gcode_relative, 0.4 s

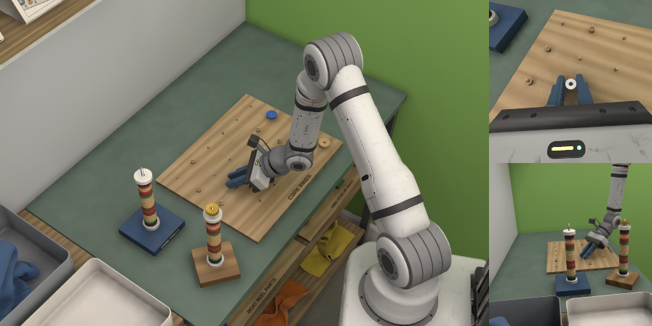R 490 -336 828, 76 0 -64, 0 -100 1, 18. Base. Camera 242 740 2175, 13 -64 -76, -98 -20 0

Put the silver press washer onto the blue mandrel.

G91 G1 X8.4 Y9.9 Z41.2 A0.0 B0.0 C1.9 S0.0
